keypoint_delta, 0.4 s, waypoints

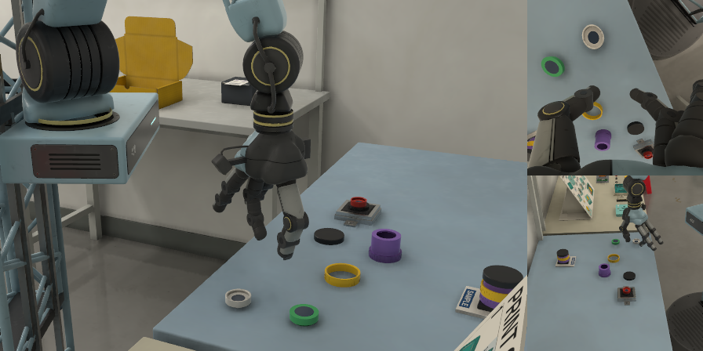R 16 430 953, 0 100 2, -51 -2 86, 52, tips 0 -38 176, 30 124 157, 0 37 178, -30 122 159. Camera 507, 0 33 94, 100 -1 0

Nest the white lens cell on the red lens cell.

R455514427498500507497499495t500500500i500500500m500499500r500504497
